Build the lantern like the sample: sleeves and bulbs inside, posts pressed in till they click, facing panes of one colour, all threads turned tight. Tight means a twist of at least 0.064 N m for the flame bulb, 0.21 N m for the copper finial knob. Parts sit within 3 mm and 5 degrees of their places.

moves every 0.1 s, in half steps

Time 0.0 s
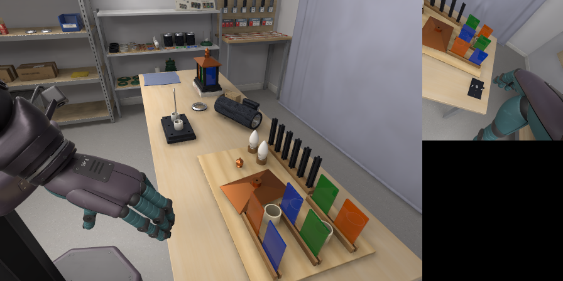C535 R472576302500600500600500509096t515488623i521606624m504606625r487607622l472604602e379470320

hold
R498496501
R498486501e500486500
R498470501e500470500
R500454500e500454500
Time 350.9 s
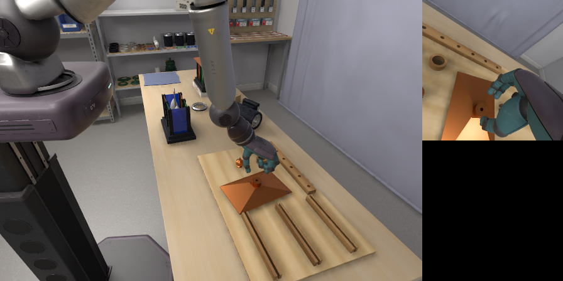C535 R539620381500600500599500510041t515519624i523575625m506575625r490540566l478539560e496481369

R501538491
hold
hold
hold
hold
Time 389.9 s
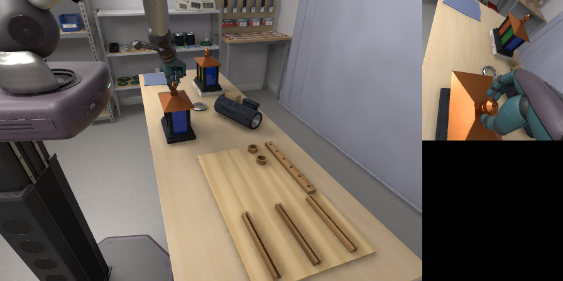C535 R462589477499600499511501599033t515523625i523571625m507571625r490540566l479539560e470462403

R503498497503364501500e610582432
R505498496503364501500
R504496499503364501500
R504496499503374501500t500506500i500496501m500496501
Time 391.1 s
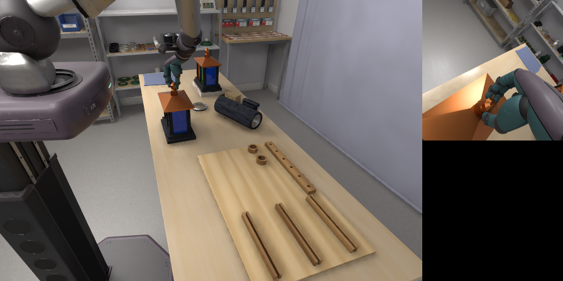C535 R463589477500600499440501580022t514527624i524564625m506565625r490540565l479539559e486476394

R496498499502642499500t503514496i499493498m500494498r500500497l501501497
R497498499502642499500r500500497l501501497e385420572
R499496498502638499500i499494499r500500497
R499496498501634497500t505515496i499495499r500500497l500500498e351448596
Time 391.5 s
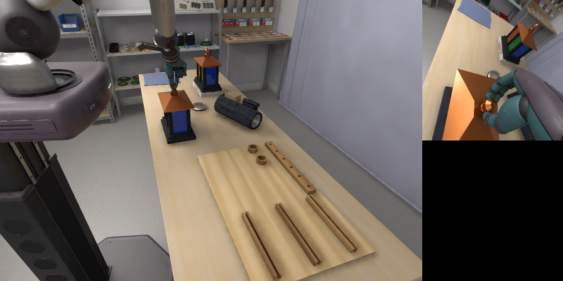C535 R463589477498600499517501599021t513527624i524563625m507564625r491540561l480540555e469462403

R499496498499630498500r500500497l500500498
R500496500499626498500e381488579
R500496500499628498500r499501498l500501498
R497496499499634498500e450528558
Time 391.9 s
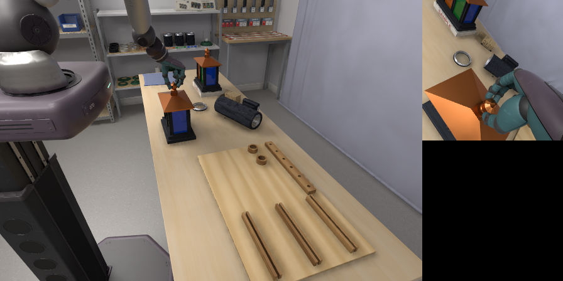C535 R463589477498600501579501561021t514527624i524563625m507563625r490540558l479540552e449459417

R497496499497638499500
R495496498498640501500m499497499r500501499l500501499
R493496498498614501500
R493498498498570501500t504515497
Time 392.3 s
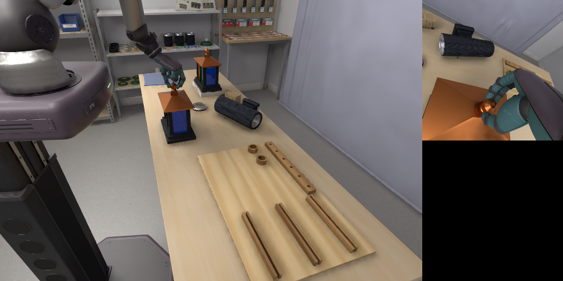C535 R463589477500600501599500488021t515527624i524563625m506563625r490541557l478541551e446466425

R496498499t502507499i499498499m500498499
R497496499500510500500t500499500i500499500m501499500l500499500
Rt499496500i500501500m501502500r500499501
Rt499495500i500503500m500504500
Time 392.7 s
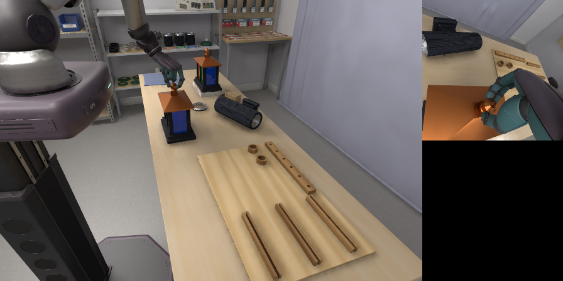C535 R463589477500600501597500475023t515526625i524565626m506565625r490541557l478541551e446468426

Rt500495500i500506500m500506500r500499502l500500501
Rt500498500m500505500r500500504l501499505
Rr500499504
Rr500501505
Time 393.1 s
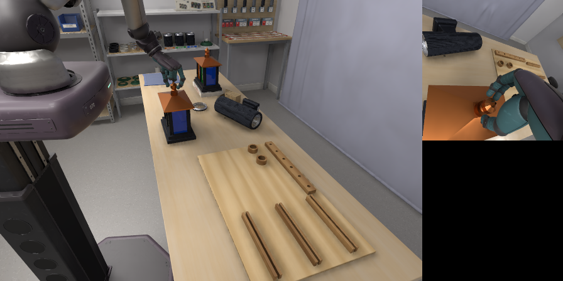C535 R463588477500600501597500475034t515522625i524570626m506571625r490540560l478540554e446468426

R499500498500496500500t500501500r500500504l500500502
R499500498498486501500r500501503l500500502
R499500498498466501500r500500502
R499500498500430500500r500500502l500500502
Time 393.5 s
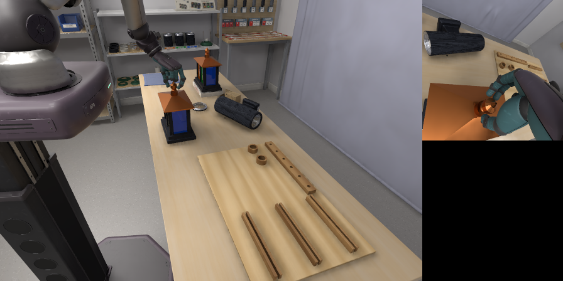C535 R463589477499600500598500482033t515523625i524571626m507571625r490540565l478540558e446467426

R499498498501398497500e496458465
R499498498501376497500
R497498497500368500500
R495500493498368501500e555474445
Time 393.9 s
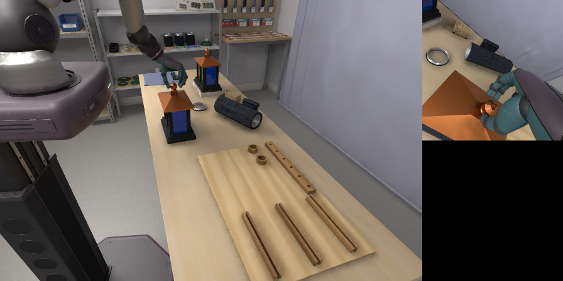C535 R463589478501600500589499545033t515523625i524571626m507571625r490540566l478540559e447460419

R495500491498372501500e593492432
R495500493498370501500e622512419
R496500495501368502500
R499498496501364502500
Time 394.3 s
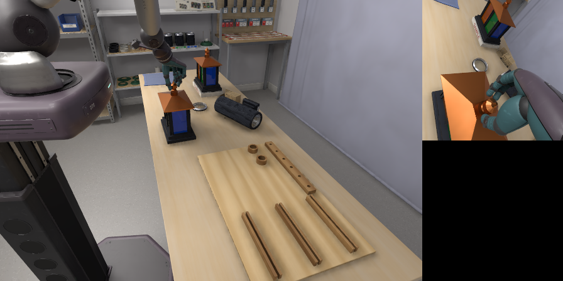C535 R462589477500600499534501594033t515523625i524571626m507571625r490540566l478540559e463460407

R501496496503364501500
R503496497503364501500
R505496496503364501500
R506496498503364501500e570592482
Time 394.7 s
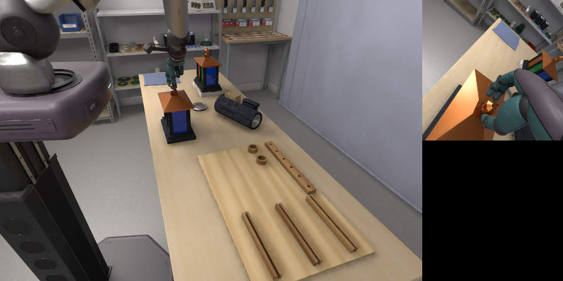C535 R462589477500600499457501590033t515523625i524571626m507571625r490540566l478540559e483472395

R506496498503370501500t500506500i500494500m500495500
R504498499503404501500
Rt500506500i500494500m500495500
Rt500500499i500494500m500495500
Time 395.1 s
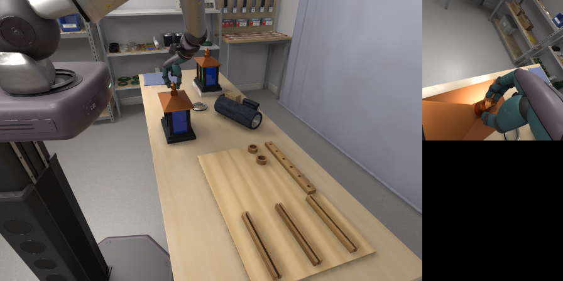C535 R463589477500600500413500550024t515527625i524565626m507566625r490540566l478540559e489483396

R497498499500502500500i500499500m500495500
R497498499500542500500t500505499i499497499m500498499
R499498498500586500500t501512498i499496498m500498498r500500497l501500499
R499498498500622500500t501513498l501500497
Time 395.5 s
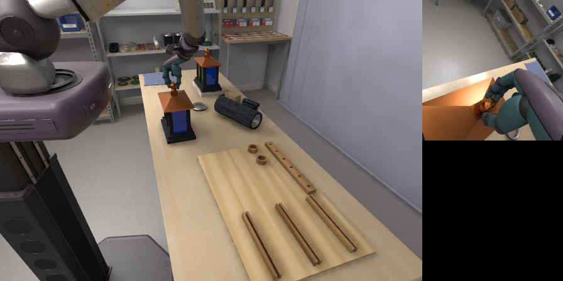C535 R463589477500600500419500558023t514526624i524564626m507564625r490540566l478540559e488480394

R497498497500636500500t502511498i499496499m500497499r500500497
R497498499500640500500t503511498i499494499r500500497l501500498
R497498499500642500500t503513497m499495499r500500497l500500498e387416571
R499496498502638499500t504514496i499494498m499495498r500500497l500500498
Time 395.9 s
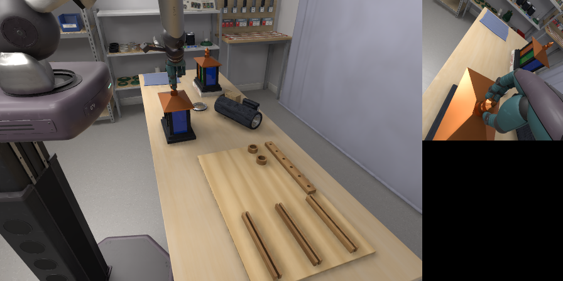C535 R463589477499600499493501600021t513527625i524563626m506564625r490540562l479540556e476466399

R499496496501634497500t504515496r500500497l500500498
R501496497501630496500t505515496r500500497l500501498
R500496500501628496500t504514496l500501498e372484583
R500496500501628497500
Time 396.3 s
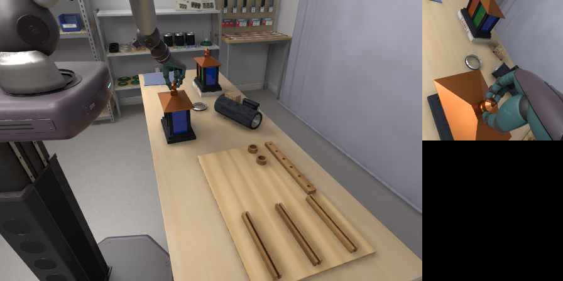C535 R463589477499600500564500577021t514528624i524564625m506564625r491540558l479540553e453459414

R500496500499632498500r499501499l500501498
R499496498498638501500
R497496499498640501500
R495498498498622501500m500497499r500501499
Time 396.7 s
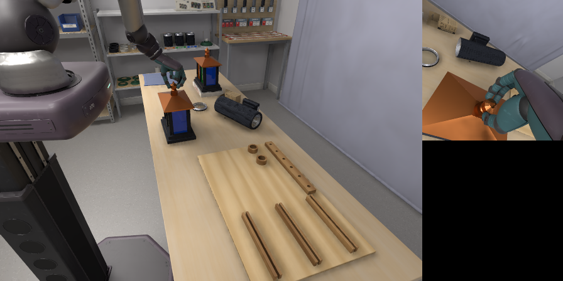C535 R463589477500600501600500509021t514527624i524563625m506563625r490541557l478541551e445464423

R495498498498578501500
R495498498498538501500t502508498i499497499m500498499
Rt500501500i500499500m500499500r500500501
R497498499t499497500i500501500m500501500r500499501
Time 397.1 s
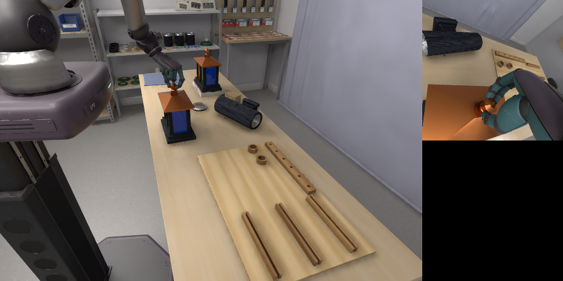C535 R463589477500600500597500475022t515527624i524564625m506564625r490541557l478541551e445468427

Rt499495500i500503500m500504500
Rt500495500i500504500m500505500
hold
Rt500499500i500503500r500500502l500499501
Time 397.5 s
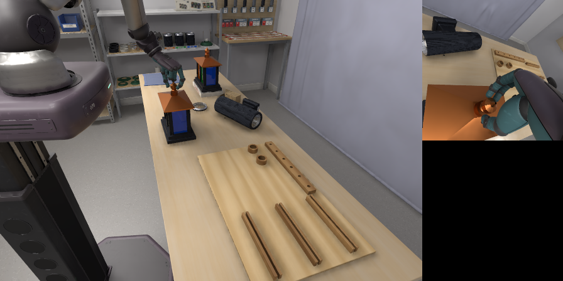C535 R463589477500600500597500475032t514522624i524568625m506569625r490540557l478541551e445468427

R499498498t501500500m500501500r500500504l501497503
Rt501501500i500502500m500501500r500499504l500498505
R499498498500488500500r500500506
R499496498502472499500l500500502
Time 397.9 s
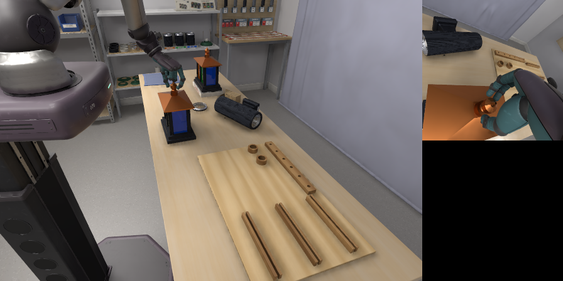C535 R463589477500600500597500475033t515522624i524570625m506570625r490540561l478539555e445468426

R499496498502438499500l501500502
R499498498502404499500r500500502
R499498498500378500500l500500502
R497498499500368500500l500500502
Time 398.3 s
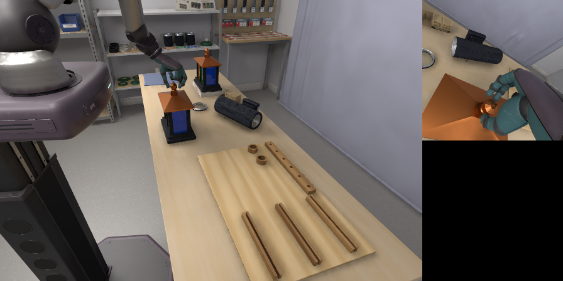C535 R463588478500600501597500523033t515522624i524570625m506570625r490540566l479539558e446462421

R496500495498368501500e547470446
R494500494498370501500e585490434
R495500493498370501500e615508422
R496500495501368502500
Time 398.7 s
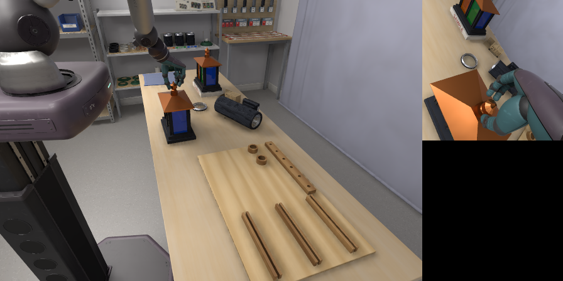C535 R463589478500600499555501584033t515522625i524571625m506570625r490540566l479539559e457459411

R498498494503366501500
R501498496503364501500
R502496495503364501500
R505496496503364501500e595584450
